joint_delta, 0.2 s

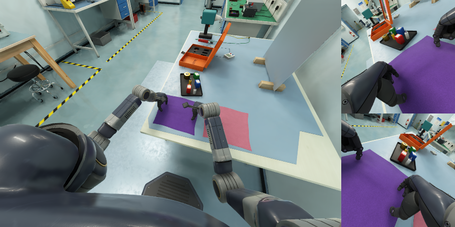R joints -18 24 -8 85 -2 -72 24, 539 1 19, -2 16 -99, 100 10 0, 33, tips 15 14 124, 15 80 125, 6 44 74, -10 40 66, -21 39 60. L joints 55 40 -71 88 41 -63 11, 548 199 20, -3 -17 -98, -98 19 0, 34, tips 15 -13 124, 15 -80 125, 6 -44 74, -10 -40 66, -21 -39 60. Torso joints 522. Base. Camera 101 21 615, 55 16 -82, 28 -96 0

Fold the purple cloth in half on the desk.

R500494500491499516501499t500500500i500500500m500500500l500500500 L501492497490496512493499t500500500i500500500m500500500r500500499l501500500 B500500500
